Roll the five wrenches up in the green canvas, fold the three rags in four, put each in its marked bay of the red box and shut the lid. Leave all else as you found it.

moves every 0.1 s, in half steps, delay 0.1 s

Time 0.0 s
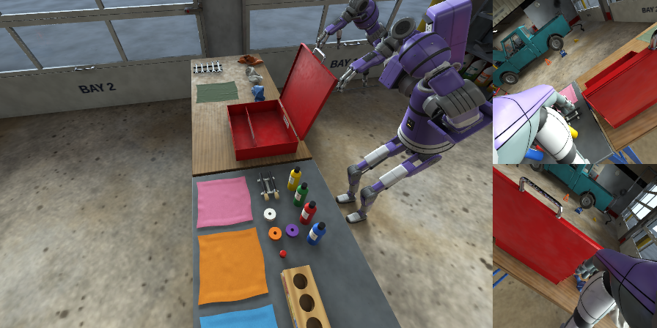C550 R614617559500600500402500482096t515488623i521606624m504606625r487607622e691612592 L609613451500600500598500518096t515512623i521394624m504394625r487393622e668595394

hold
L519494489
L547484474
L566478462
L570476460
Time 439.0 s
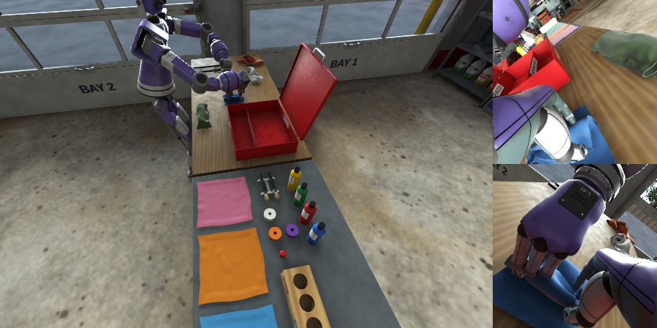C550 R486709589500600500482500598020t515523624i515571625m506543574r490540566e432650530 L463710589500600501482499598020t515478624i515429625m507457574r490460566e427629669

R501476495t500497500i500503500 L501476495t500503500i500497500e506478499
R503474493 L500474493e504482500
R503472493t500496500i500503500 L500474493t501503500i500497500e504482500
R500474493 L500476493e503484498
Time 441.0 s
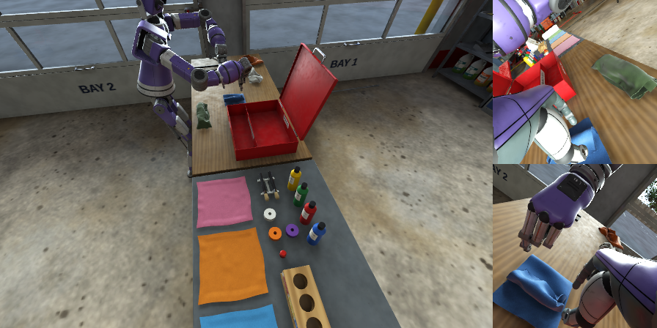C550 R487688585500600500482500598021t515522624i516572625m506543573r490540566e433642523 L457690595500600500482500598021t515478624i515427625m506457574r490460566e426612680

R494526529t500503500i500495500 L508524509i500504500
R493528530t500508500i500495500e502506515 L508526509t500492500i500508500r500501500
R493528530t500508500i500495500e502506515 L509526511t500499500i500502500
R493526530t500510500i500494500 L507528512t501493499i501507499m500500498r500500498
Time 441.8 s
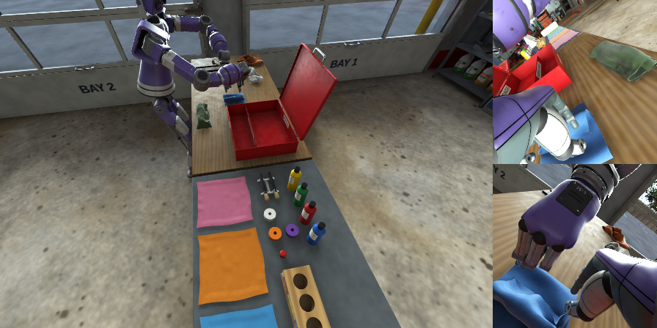C550 R484700598499600500482500598004t515533624i516561626m506543574r490540566e434647531 L460701599500600500482500598008t515470624i516436625m506456574r490459566e425621681

R497524514t500504500i501494500 L505520504t500496500i501505500
R498522504t500504500i500495500 L502518499t500496500i501506500
R498520501t500504500i500494499 L503518498t500496500i501505500
R499522503t500504500 L503520498t500496500i500506500
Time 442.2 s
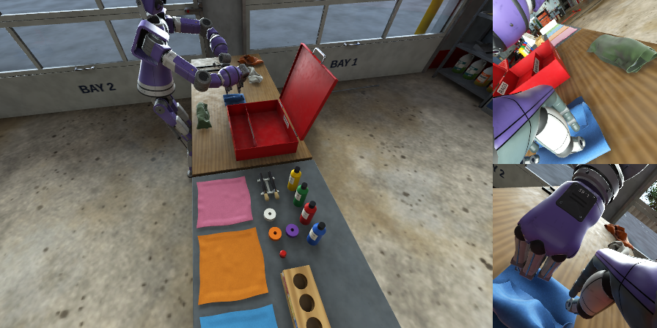C550 R484705602499600500482500598000t515537624i516555626m506543574r490540566e434650534 L461706600500600500482500598002t515466624i516441626m506457574r490460567e424625680

R498522504t500504500 L502518499t500496500i500506500
R498520504t500501500 L502518499t499496500e503506493
R498520504t500504499i501495499m500500498r500500498 L502518499t500496500
R499516498t500504498m500500497r500500497 L503514493t500495500
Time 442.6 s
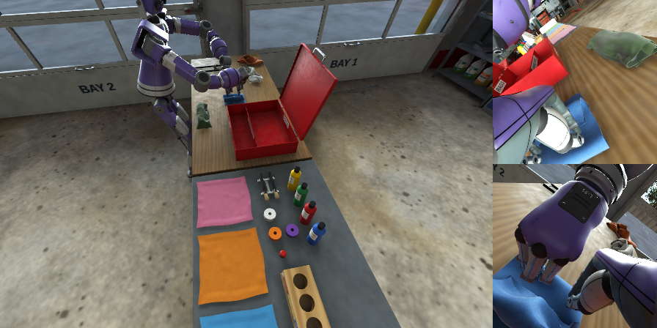C550 R483710602499600500482500598000t515540625i516552625m506543574r490540566e433652536 L462710600500600500483500598000t515461624i516448626m506457574r490460567e424628679

R503508489t501508497i502492497m500500497r500500497 L503506486t500495498i501507498r500500499
R503502482t502515495i503484494m500500497r500500497 L503502482t501488496i502514495m500500497r500500497
R504500479t502521492i503479491m500500497r500500497 L505500481t502482492i504521491
R504500479m500500497r500500497 L505500481t502480491i504521490m500500497r500500497
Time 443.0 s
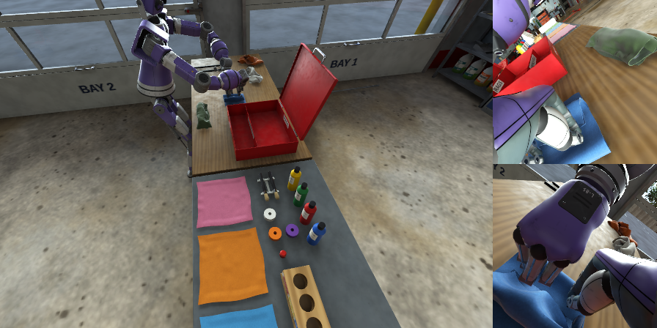C550 R483712600499600500482500598000t515541624i520550626m506543571r490540563e433652535 L462712597500600500483500598000t515460624i517449625m506457573r490460565e425630676

R502500480t502521491i499480490m500500497r500500497 L502500480i504521490m500500497r500500497
R503500482t504522492i502480490m500500497r500501497 L503500482t503480492i504519491m500500497r500500497
R503498482m500500497r500501497 L503500482t502488496i502513495m500500497r500500497
R505500481m500500497 L502500480t503482493i504518492m500500497r500500497
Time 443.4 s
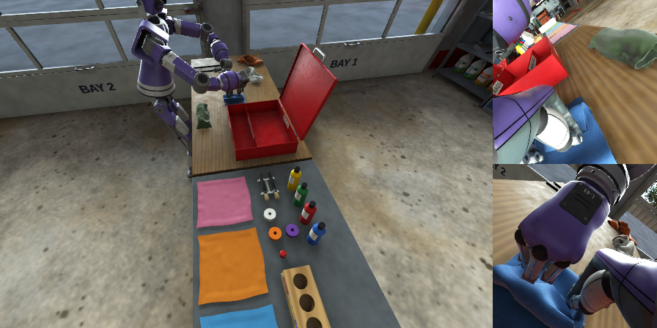C550 R484712596499600500482500598000t512542624i518548625m506543567r490540559e432652533 L463712594500600500482500598000t514459624i517450625m506457570r490460562e426630672

R504500479m500501498r500501498 L502500480t503480492i504521490m500500497r500499497
R502500480m500501498 L503500482m500500497r500499497
R503500482r500501499 L505500481m500500497
R503500482m500501499r500501499 L504500479m500499498r500499499
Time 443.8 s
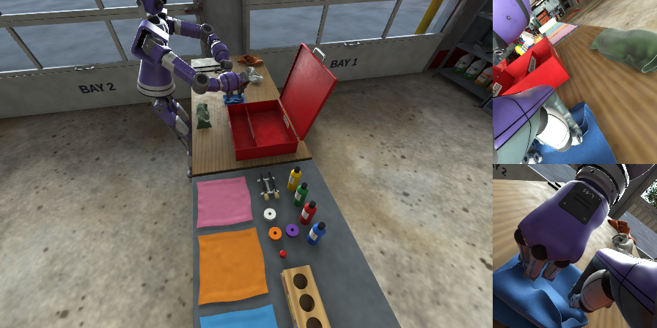C550 R485712592499600500482500598000t511542624i517549625m506544564r490542556e432652531 L464712589500600500483500598000t514459624i517451625m506456565r490459557e427631669

R504500479 L502500480
R504500479 L503500482m500499499r500498499e503496482
R503500482 L505498481
R502500485 L506498482
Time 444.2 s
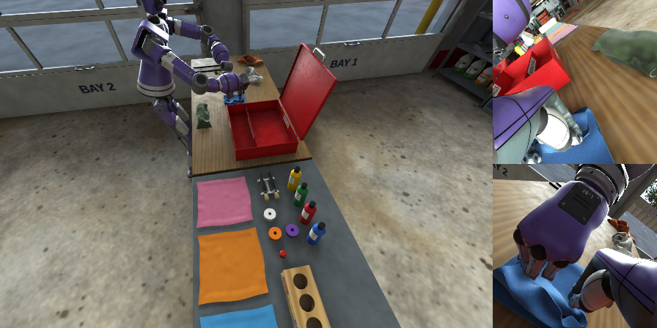C550 R486712587499600500482500598000t511542624i517549625m506545563r490543555e431651529 L465712585500600500483500598000t514459624i517451625m506455563r490458556e427631665

R501500483 L503500482
R503498482 L503500482
R504498484 L503498482
R504500484 L503498482
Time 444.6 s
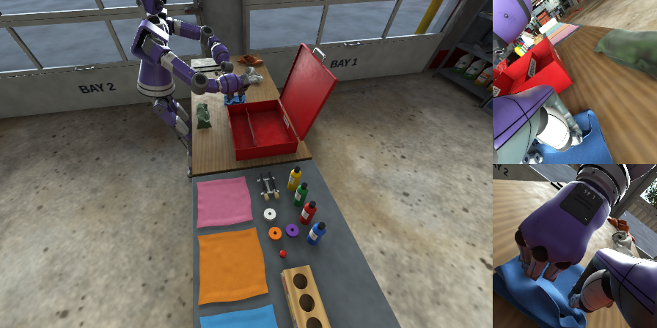C550 R486712584499600500482500598000t511542624i517549625m506545563r490543555e431651528 L465712581500600500482500598000t514459624i517451625m506455563r490457556e428632661

R503500482 L503498482
R503500482 L502500480
R503498482 L502500480
R503498482 L503500482
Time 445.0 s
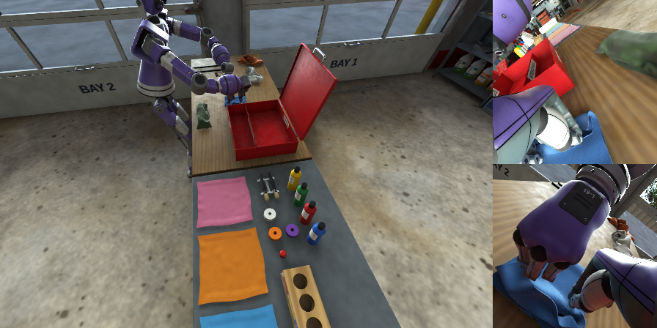C550 R487712580499600500482500598000t511542624i517549625m506545563r490543555e430650527 L466712576500600500483500598000t514459624i517451625m506455563r490457556e428633657

R504498484 L503498482e496512486
R503496486 L502496485e496512489
R502488487 L502490487e498504492
R503482489 L500486488e500500496
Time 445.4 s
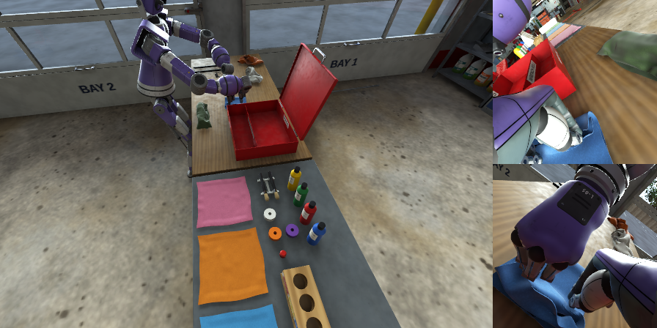C550 R488711576499600500482500598000t511542624i517549625m506545563r490543555e430650525 L467711573500600500482499598000t514459624i517451625m506455563r490457556e427635653

R503480489 L499486487e500502496
R504482491 L500486488e500502496
R504480491 L500484488e500500496
R504474495e505482490 L497478499e500498512
